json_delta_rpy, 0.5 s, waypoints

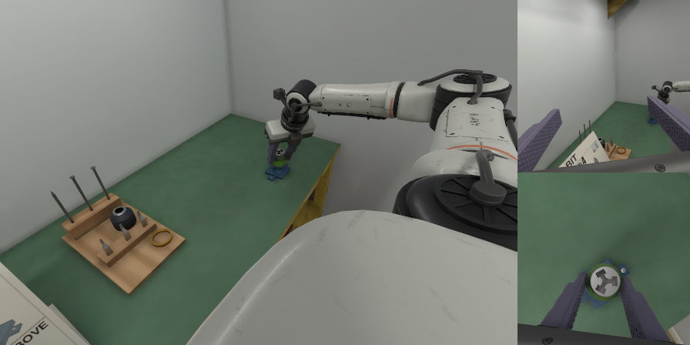R 408 -661 62, 31 -24 -92, -61 -79 0, 51. L 380 178 472, 45 -89 -7, -88 -46 11, 128. Base. Head -58 38. Camera 114 -71 516, 42 -67 -62, -85 -53 0

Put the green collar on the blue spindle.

{"right": {"position": {"x": -0.1, "y": -0.2, "z": 0.0}, "rotation": {"roll": 0.4, "pitch": 0.2, "yaw": 0.0}, "grip": 0.50}, "left": {"position": {"x": 1.4, "y": -1.6, "z": -0.1}, "rotation": {"roll": 0.1, "pitch": 0.1, "yaw": -0.1}}}
